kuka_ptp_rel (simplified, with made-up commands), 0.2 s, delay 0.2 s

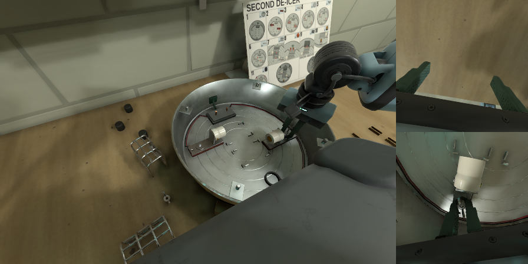R joints 101 90 -73 132 -91 89 107, 348 -405 35, 0 0 -100, 91 42 0, 14. L joints 42 100 3 128 108 -96 38, 342 412 149, 0 -1 -100, 0 -100 1, 110. Torso joints 378. Base. Head -26 52. Camera 192 -32 413, 56 -27 -78, -43 -90 0

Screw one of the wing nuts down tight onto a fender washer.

R: PTP_REL {A1 -1.28, A2 0.16, A3 1.25, A4 0.39, A5 -0.02, A6 -0.11, A7 24.33}
R: GRIP(0.3)
L: PTP_REL {A1 0.22, A2 -0.10, A3 -0.17, A4 0.01, A5 -0.04, A6 -0.10, A7 -0.01}
